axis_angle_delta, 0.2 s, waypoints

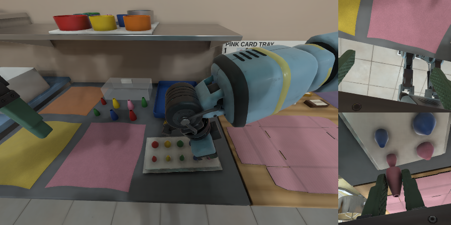R 389 -122 65, 1 -50 -87, 100 1 0, 22. L 327 283 237, 0 0 -100, 0 -100 0, 110. Base. Head 2 44. Camera 216 2 392, 72 2 -70, 3 -100 0

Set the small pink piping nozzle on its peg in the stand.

right position: 0.0 0.0 -0.5; gripper: 1.7
